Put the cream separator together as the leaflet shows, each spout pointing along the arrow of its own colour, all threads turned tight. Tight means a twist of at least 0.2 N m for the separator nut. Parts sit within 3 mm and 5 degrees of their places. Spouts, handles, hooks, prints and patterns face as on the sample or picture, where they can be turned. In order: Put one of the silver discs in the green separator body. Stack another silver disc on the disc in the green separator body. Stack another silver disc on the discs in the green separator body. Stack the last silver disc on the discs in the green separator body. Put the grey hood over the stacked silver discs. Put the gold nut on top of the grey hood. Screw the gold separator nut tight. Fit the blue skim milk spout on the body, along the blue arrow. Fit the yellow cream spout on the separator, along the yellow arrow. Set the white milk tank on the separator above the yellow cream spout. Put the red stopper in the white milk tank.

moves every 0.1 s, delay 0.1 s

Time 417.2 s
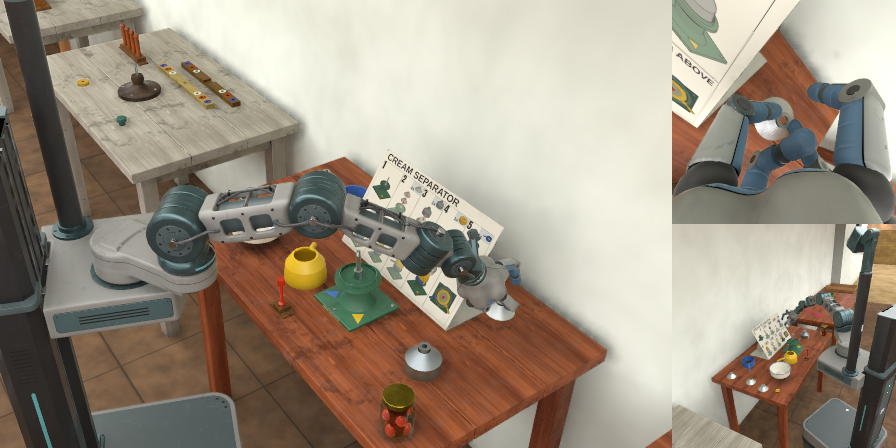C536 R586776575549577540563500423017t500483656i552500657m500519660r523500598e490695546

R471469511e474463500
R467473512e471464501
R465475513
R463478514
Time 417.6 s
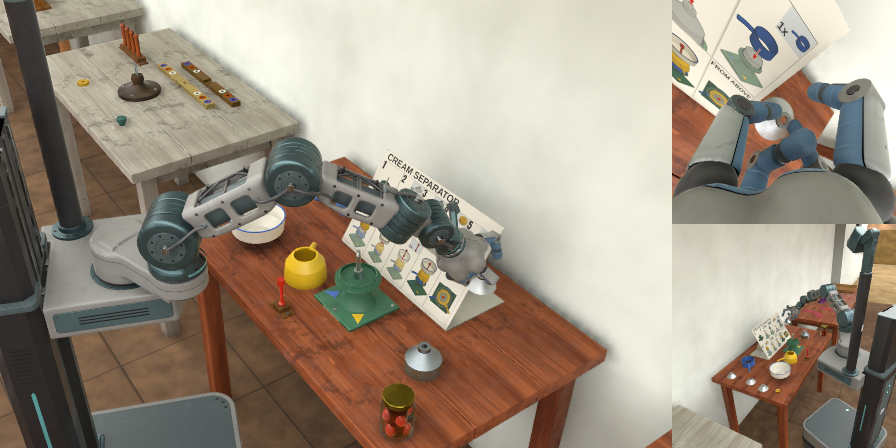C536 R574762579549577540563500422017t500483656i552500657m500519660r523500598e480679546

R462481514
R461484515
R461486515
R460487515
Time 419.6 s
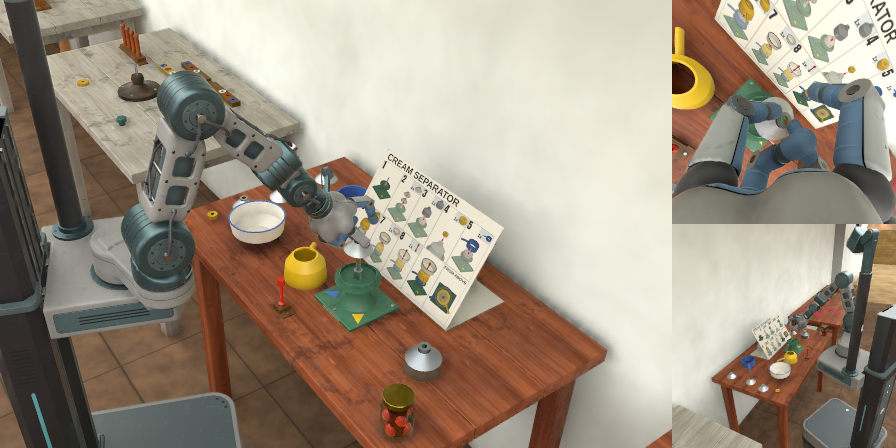C536 R511757601548578539563500423017t500483656i552500657m500519660r523500598e438652551

R500504501500501499500
R500509501499501497500
R499515501498501496500
R499519500498501497500
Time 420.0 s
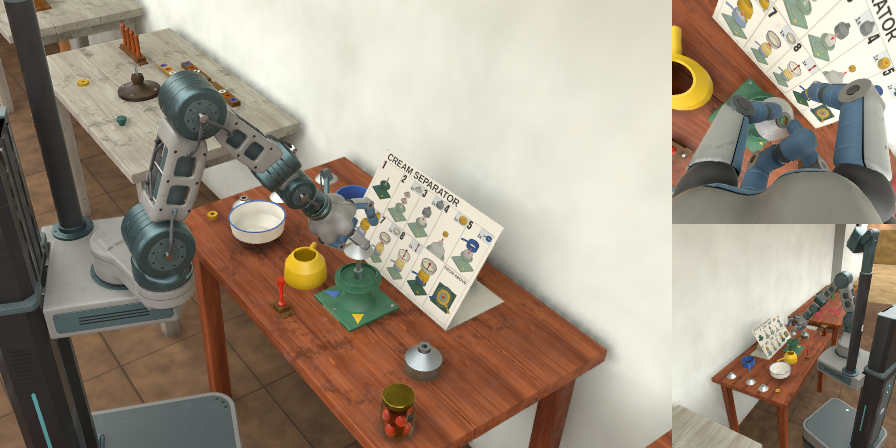C536 R511759601550577539563498422017t500483656i552500657m500519660r523500598e439652552

R499522500
R500522500
R500520500
R500517500
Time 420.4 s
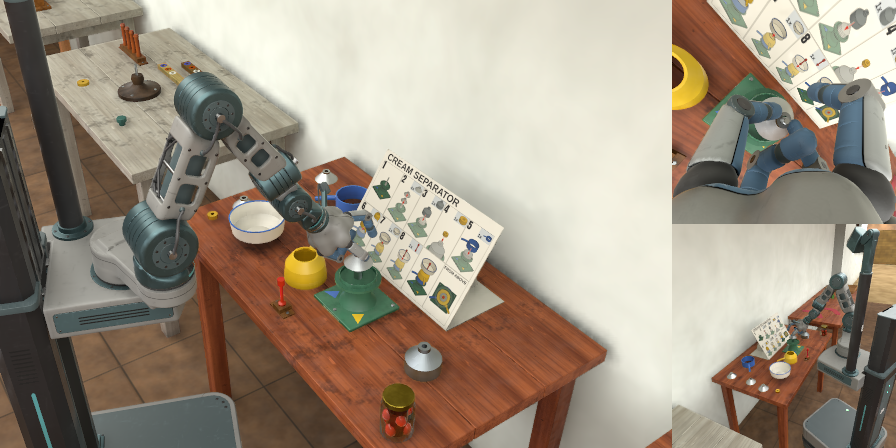C536 R510768601553577537562495422017t500483656i552500657m500519660r523500598e445655557

R500514500
R500511500
R500509500
R500507500
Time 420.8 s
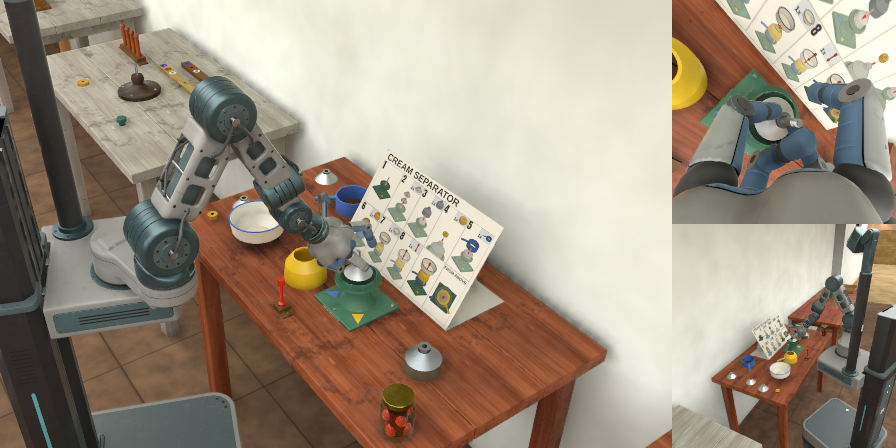C536 R510774601552577537562495422017t500483656i552500657m500519660r523500598e450659561

R500505500
R500503500
hold
hold
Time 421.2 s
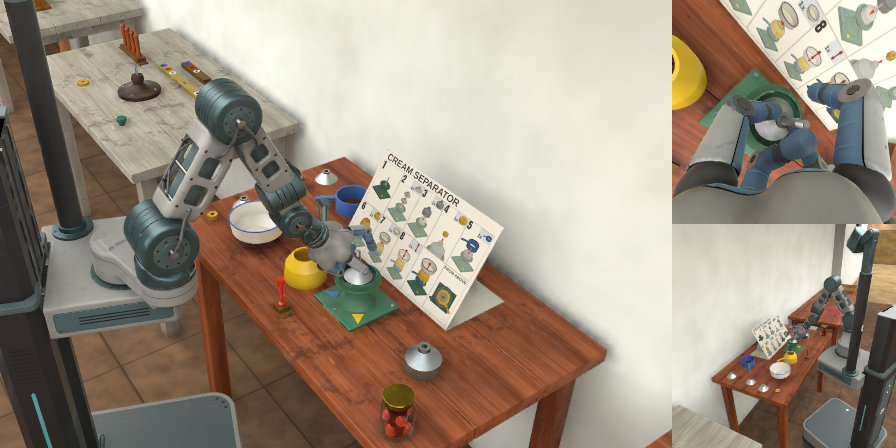C536 R510776601553577537562495422017t500483656i552500657m500519660r523500598e452660562

hold
Rt500487499m500508499
Rt500490497
Rt500490496
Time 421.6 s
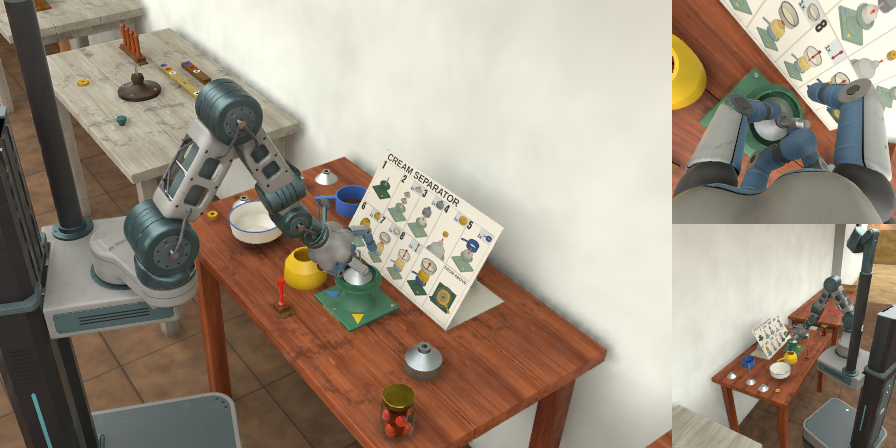C536 R510776601553577537562495422023t500479655i552500657m500521659r523500598e452660562

Rt500488501m500509500
Rt500492503m500507499
Rt500494504
Rt500499502
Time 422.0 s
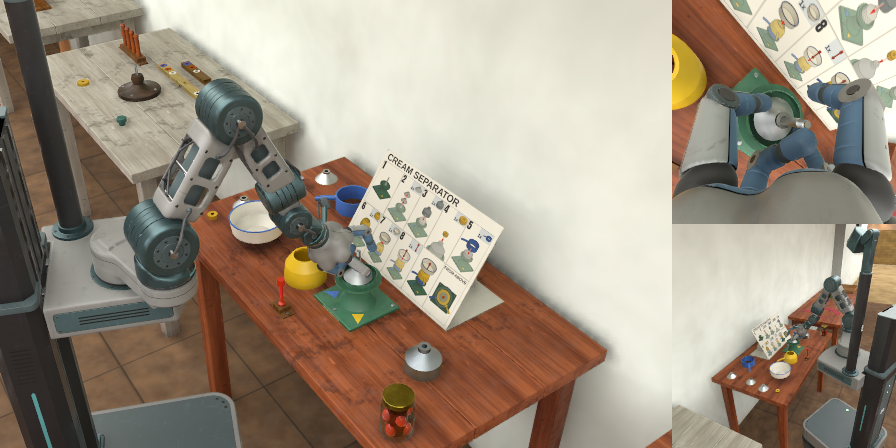C536 R510776601553577537562495422046t500466656i552500657m500531659r523500598e452660562

hold
hold
R500496500
R499490499
R494483496
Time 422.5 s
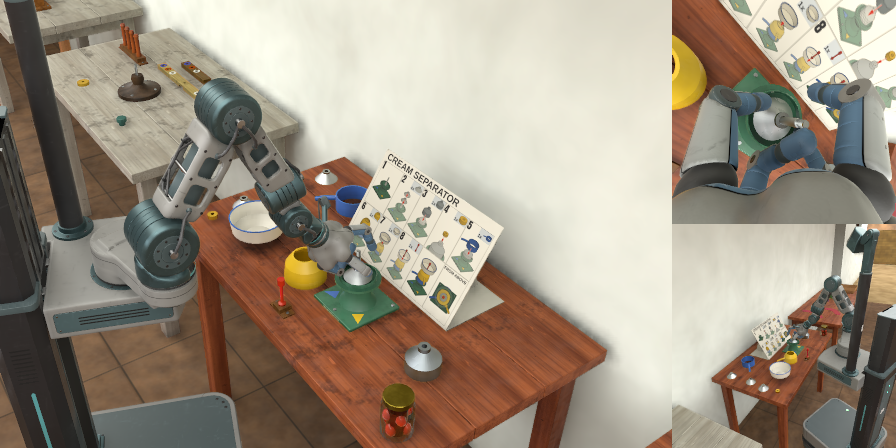C536 R510775601552577537562495422048t500465657i552500657m500532658r523500598e452660561

R488477493e470488481
R480472491500499500500e458488473
R473468492500498500500e450486472
R468470498499497501500e450489476
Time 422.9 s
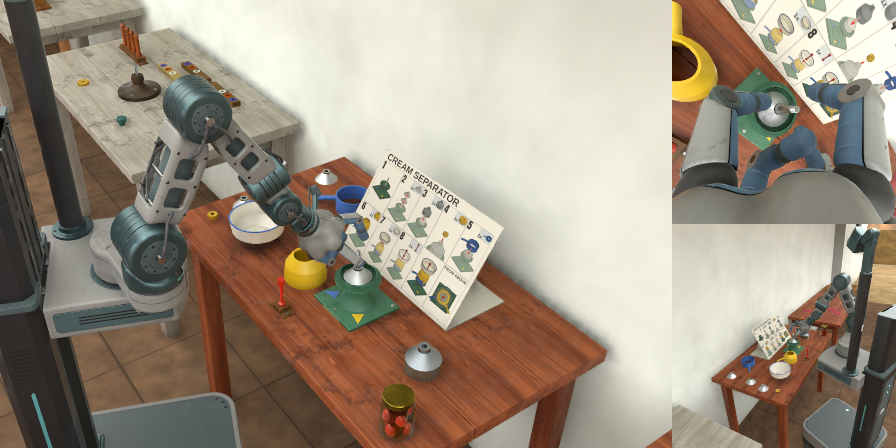C536 R504765598552577537562495422048t500466657i552500657m500532658r523500598e440655554

R465474504499496502500e454490480
R463479510499495502500e461492485
R462484516499494502500
R462489521499493502500
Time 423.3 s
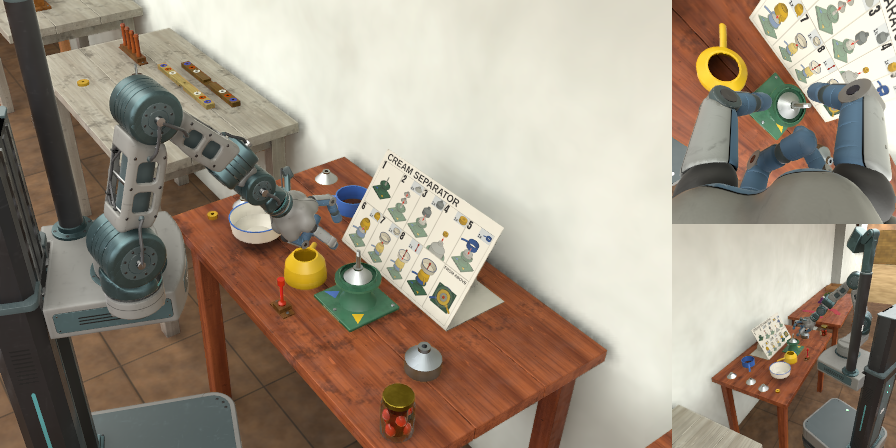C536 R489755600549578539567495426048t500466657i552500657m500532658r523500598e421651545

R463493524499493503500
R465496526499493503500
R466499529498492503500
R467502530498492502500
